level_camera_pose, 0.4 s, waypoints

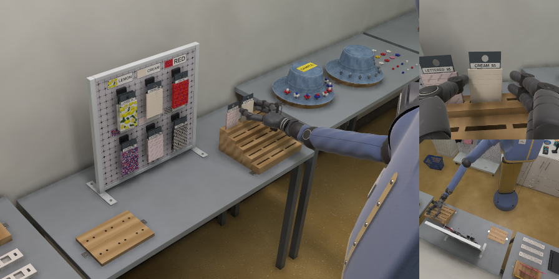R 238 1144 1969, -68 6 73, 73 12 67, 85, tips 0 -55 177, 15 53 178, -15 53 178. Base. Camera 2076, 3 56 83, 100 -5 0
R560786742432506573573512567085t500500500i500500500m500500500 B500500500

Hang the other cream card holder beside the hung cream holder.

R558785744432506573573512567083t500501500m500499500
